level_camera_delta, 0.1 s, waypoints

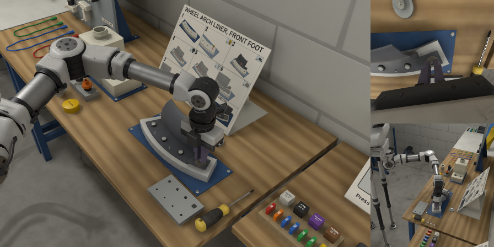R 41 753 721, 0 100 1, 77 1 -64, 10. Base. Camera 814, 0 66 75, 100 0 0

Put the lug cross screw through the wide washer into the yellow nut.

R500508501500501500490 B500500500
